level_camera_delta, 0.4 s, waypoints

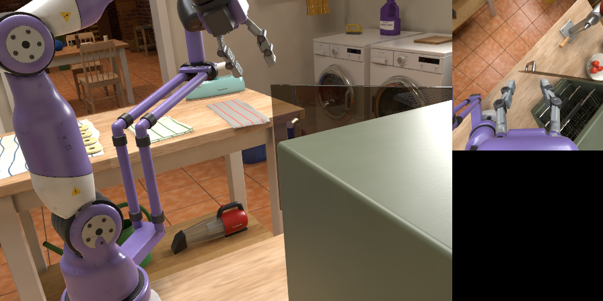R 27 127 691, 37 88 32, 91 -27 -31, 46. Camera 478, -4 36 93, 99 11 0

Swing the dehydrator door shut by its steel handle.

R540517539494506512500
